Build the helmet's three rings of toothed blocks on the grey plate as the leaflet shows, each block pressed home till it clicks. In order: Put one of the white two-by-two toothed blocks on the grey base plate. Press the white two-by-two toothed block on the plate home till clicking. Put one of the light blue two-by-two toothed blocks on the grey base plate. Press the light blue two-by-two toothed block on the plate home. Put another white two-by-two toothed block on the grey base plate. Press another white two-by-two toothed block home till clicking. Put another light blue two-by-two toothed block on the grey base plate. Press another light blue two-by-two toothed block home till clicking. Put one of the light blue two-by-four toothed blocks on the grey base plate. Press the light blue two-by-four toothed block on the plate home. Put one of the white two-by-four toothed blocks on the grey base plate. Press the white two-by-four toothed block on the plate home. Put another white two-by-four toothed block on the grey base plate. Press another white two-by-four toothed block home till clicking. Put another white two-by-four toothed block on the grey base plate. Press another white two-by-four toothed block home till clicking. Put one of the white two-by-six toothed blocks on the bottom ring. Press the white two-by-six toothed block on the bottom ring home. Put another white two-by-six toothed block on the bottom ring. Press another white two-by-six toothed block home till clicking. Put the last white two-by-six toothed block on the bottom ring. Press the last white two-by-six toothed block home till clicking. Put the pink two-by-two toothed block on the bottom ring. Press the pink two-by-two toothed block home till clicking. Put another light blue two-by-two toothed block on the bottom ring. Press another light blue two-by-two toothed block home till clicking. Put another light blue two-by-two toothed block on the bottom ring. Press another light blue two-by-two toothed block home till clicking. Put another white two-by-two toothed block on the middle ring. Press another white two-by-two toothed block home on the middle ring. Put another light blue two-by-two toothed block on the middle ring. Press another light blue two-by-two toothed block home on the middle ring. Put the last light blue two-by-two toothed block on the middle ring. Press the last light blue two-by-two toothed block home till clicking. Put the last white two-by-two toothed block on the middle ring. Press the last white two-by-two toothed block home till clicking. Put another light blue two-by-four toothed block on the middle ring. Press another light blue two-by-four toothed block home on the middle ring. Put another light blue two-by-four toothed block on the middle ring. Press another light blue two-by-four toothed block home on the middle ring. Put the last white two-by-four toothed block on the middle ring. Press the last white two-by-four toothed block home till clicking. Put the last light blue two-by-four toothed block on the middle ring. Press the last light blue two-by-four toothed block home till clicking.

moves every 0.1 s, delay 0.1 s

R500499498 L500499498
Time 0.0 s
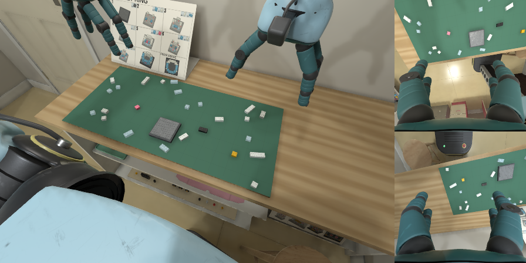C554 R532552316500600500416500554112t519434631i519566631m481566631r481434631e576511254 L445553355500600500584500446112t519566631i519434631m481434631r481566631e402512293 E532554

B501503502
B504512507
B507524514
R497501502 B510536520
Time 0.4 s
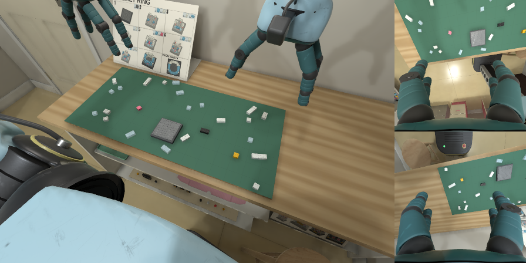C554 R531552316500600500416500554112t519434631i519566631m481566631r481434631e575511255 L444552355500600500584500446112t519566631i519434631m481434631r481566631e401512294 E532554

B513545526
B515552530
B515556532
L500499498 B515557532
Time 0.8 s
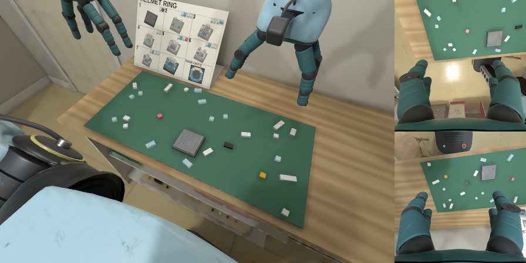C554 R531552316500600499416500554112t519434631i519566631m481566631r481434631e577511251 L444553355500600500584500446112t519566631i519434631m481434631r481566631e404512292 E532554

B515554531
B514548528
B511540523
B508530517
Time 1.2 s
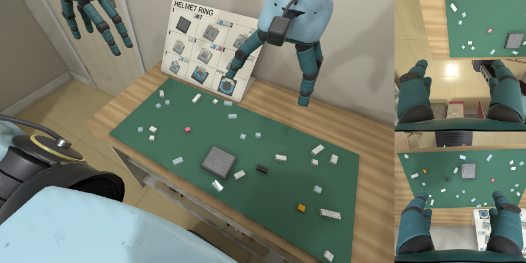C554 R532552316500600499416501554112t519434631i519566631m481566631r481434631e578511251 L445553355500600499584499446112t519566631i519434631m481434631r481566631e405512291 E532554

B505518510
hold
hold
hold
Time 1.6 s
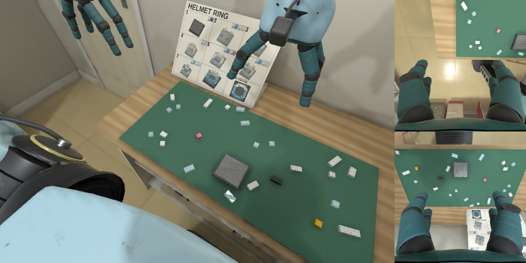C554 R532552315500600499416501554112t519434631i519566631m481566631r481434631e577511253 L445553354500600500584499446112t519566631i519434631m481434631r481566631e403512292 E532554

hold
hold
hold
hold
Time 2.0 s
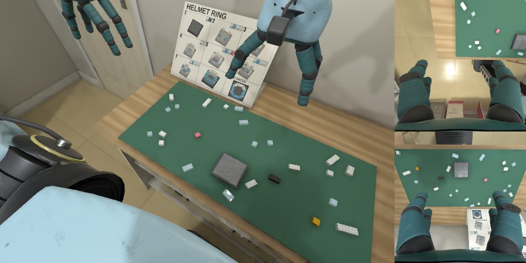C554 R532552316500600499416501554112t519434631i519566631m481566631r481434631e575511255 L445553355500600500584500446112t519566631i519434631m481434631r481566631e402512293 E532554

R502499497
hold
hold
hold
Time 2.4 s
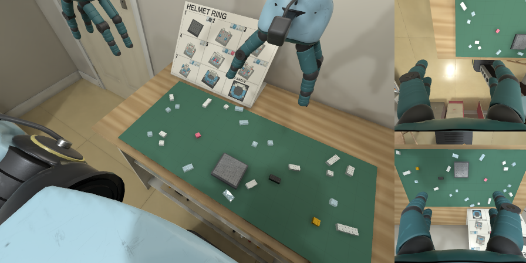C554 R532552316500600500416500554112t519434631i519566631m481566631r481434631e575511255 L445553355500600500584500446112t519566631i519434631m481434631r481566631e402512293 E532554

E499500
E486499
E460499
E432498
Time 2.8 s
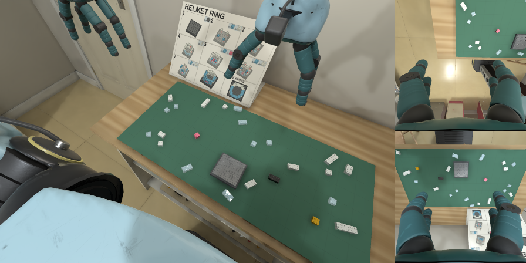C554 R530552317500600500414500552112t519434631i519566631m481566631r481434631e575511256 L442553354500600500586500448112t519566631i519434631m481434631r481566631e400512291 E531554

E417497
E425497
E451498
hold
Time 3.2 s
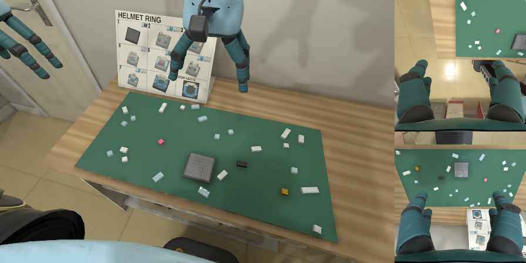C553 R503552322500600500403500523112t519434631i519566631m481566631r481434631e564511278 L407553330500600500597500477112t519566631i519434631m481434631r481566631e387512258 E513553

hold
hold
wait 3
L501500499
L505506501500502501500
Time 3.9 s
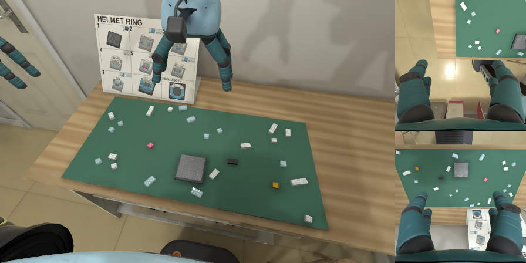C553 R498552322500600500402500518112t519434631i519566631m481566631r481434631e561511281 L402553325500600500598500482112t519566631i519434631m481434631r481566631e386512252 E510553

L512520506499507501500e495509514
L522539511498514502500e491520524
L534559514497520501500e486533534
L544575513499525499500e484547537
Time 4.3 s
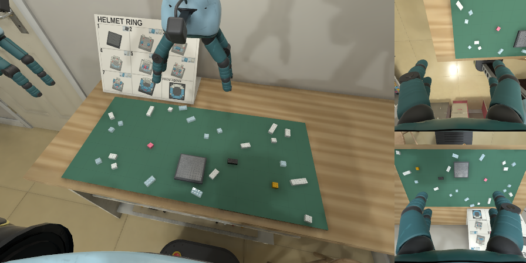C553 R498552322500600500402500518112t519434631i519566631m481566631r481434631e561511282 L407561328498600498596501472112t519566631i519434631m481434631r481566631e385514256 E510553

L553584507502528496500e482560534
L558585499507528492500e482573525
L559578491511525488500e483581511
L555566485514520485500e486584493
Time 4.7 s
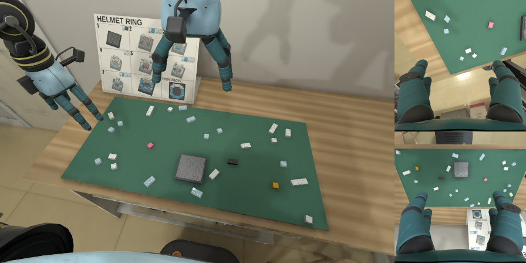C553 R498552322500600500402500518112t519434631i519566631m481566631r481434631e561511281 L424589330502600500583498444112t519566631i519434631m481434631r481566631e380531267 E510553

L545551482517513484500e489579478
L534536482518507485500e494569467
L521524484517502488500e497555460
L511514487514499491500e499539461
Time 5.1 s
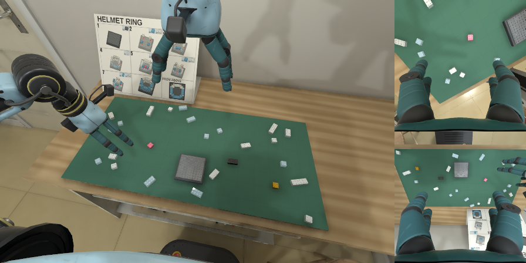C553 R498552322500600500402500518112t519434631i519566631m481566631r481434631e561511281 L439607325519597516573497431112t519566631i519434631m481434631r481566631e376557263 E510553

L505508490510498494500e501525469
L502504494506499497500
hold
hold
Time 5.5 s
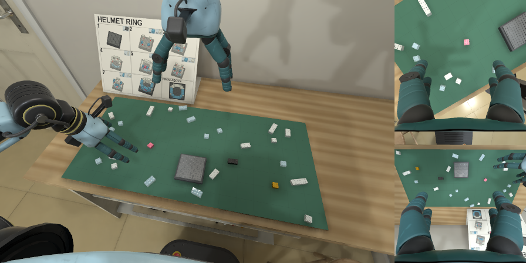C553 R498552322500600500402500518112t519434631i519566631m481566631r481434631e561512282 L441610323526593527573500432112t519566631i519434631m481434631r481566631e376568252 E510553

L501499499
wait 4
L501499498
hold
hold
L501499498
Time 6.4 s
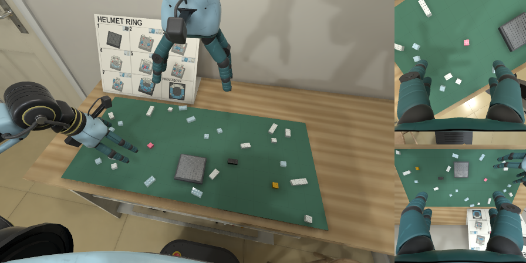C553 R498552322500600500402500518112t519434631i519566631m481566631r481434631e561511282 L441609323526593527573500432112t519566631i519434631m481434631r481566631e376568252 E510553

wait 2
R506502499t500511500i500490500m500490500r500510500 Lt500489500i500511500m500511500r500489500
R511505500499499500500t500512500i500488500m500488500r500512500 Lt500488500i500512500m500512500r500488500
R519510502497499501500t500511500i500489500m500489500r500511500 Lt500489500i500511500m500511500r500489500
R526514504496499501500t500510499i500490499m500490499r500510499 Lt500489499i500511499m500511499r500489499
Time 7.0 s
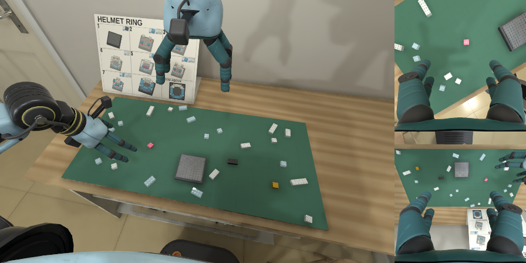C553 R499553322500600499402501518099t519443632i519559632m481559632r481441632e563512282 L441609323526593527573500432099t519557632i519442632m481442632r481558632e376568252 E510553

R532518505495499501500t500511500i500489500m500489500r500511500 L501500499t500489500i500511500m500511500r500489500
R536521506495498501500t500511500i500489500m500489500r500511500 Lt500489500i500511500m500511500r500489500
R538522506494498501500t500512500i500489500m500489500r500511500e527513502 Lt500488500i500512500m500512500r500488500
R539523506494498501500t500512500i500489500m500489500r500511500e525513501 L501500498t500488500i500511500m500511500r500489500
